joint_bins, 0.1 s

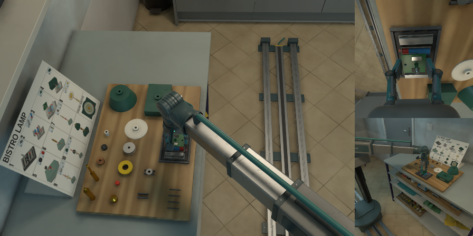R joints -48 84 142 160 0 -84 -133, 553 567 66, 0 0 -100, -2 100 0, 55. Torso joints 707. Base. Camera -57 397 1218, 52 13 -85, 12 -99 -8

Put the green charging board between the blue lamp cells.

128 128 128 128 128 128 129 120 128 128 128 128
